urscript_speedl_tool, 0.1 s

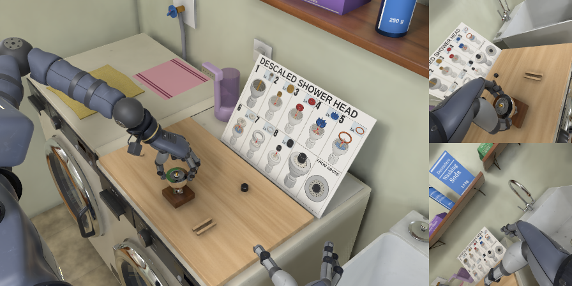R 134 615 453, -8 10 99, 100 7 7, 96, tips 15 -12 123, 21 106 124, 4 106 125, -13 107 122, -28 104 102. L -97 825 849, -1 100 1, -100 -1 -6, 53, tips 15 -13 124, 24 -81 125, 6 -82 125, -10 -40 60, -21 -40 54. Camera 930, 0 64 76, 100 0 0

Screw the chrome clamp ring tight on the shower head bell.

speedl(in_tool([0.000, 0.000, 0.000, 0.00, 0.00, 0.00]), a=5) # right
rq_move(0) # right
set_thumb([0.000, 0.000, 0.000]) # right
set_index([0.000, 0.000, 0.000]) # right
set_middle([0.000, 0.000, 0.000]) # right
set_ring([0.000, 0.000, 0.000]) # right
set_little([0.000, 0.000, 0.000]) # right
speedl(in_tool([-0.009, 0.001, 0.001, 0.01, -0.02, 1.22]), a=5) # left
rq_move(152) # left
set_thumb([0.000, 0.000, 0.000]) # left
set_index([0.000, 0.000, 0.000]) # left
set_middle([0.000, 0.000, 0.000]) # left
set_ring([0.001, -0.009, -0.023]) # left
set_little([-0.004, -0.009, -0.011]) # left
